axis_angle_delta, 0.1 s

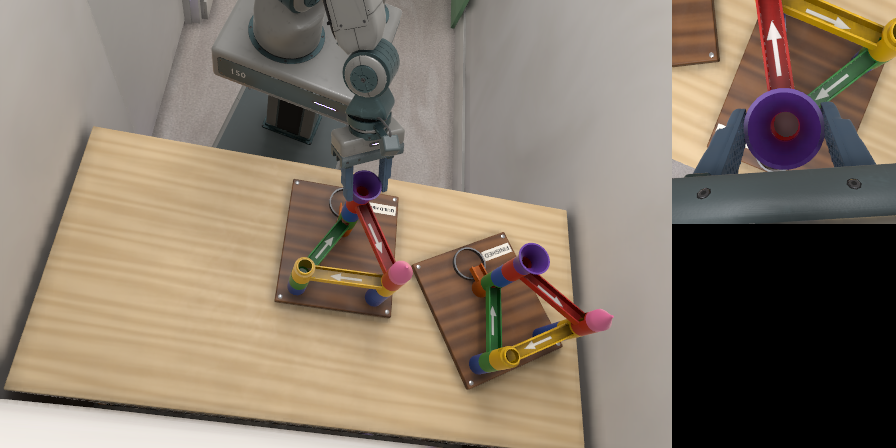R 396 261 989, 37 28 -89, 62 -79 1, 56. Base. Camera 818 200 1769, -40 4 -92, -30 94 17

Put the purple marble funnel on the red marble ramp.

position: 0.0 0.0 -0.2; rotation: -0.11 0.99 -0.05 0.2; gripper: 4.6
base: 0.0 0.0 0.0
